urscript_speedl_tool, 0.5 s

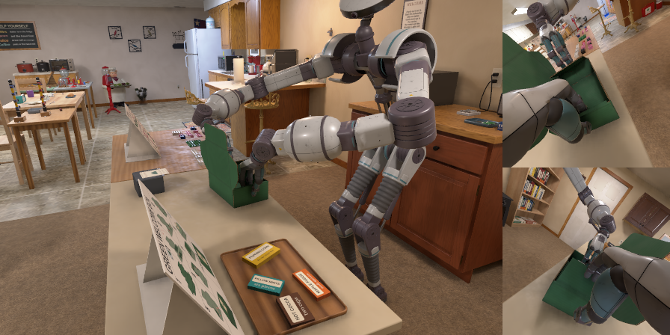R -132 472 1389, 15 95 -28, 46 -32 -83, 72, tips 21 11 153, 30 102 154, 6 105 155. L -7 533 1174, -1 100 0, 58 1 -81, 4, tips 21 -51 150, 29 -73 154, 6 -77 153. Base. Camera 586, -1 35 94, 100 2 0

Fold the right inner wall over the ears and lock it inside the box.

speedl(in_tool([0.000, 0.009, 0.069, 0.29, 0.00, 0.01]), a=5) # right
rq_move(132) # right
set_thumb([0.000, 0.011, 0.000]) # right
set_index([-0.001, -0.011, 0.000]) # right
set_middle([0.000, -0.012, 0.000]) # right
speedl(in_tool([0.000, 0.000, 0.000, 0.00, 0.00, 0.00]), a=5) # left
rq_move(255) # left
set_thumb([0.000, 0.000, 0.000]) # left
set_index([0.000, 0.000, 0.000]) # left
set_middle([0.000, 0.000, 0.000]) # left
set_base([0.000, 0.000, 0.000])
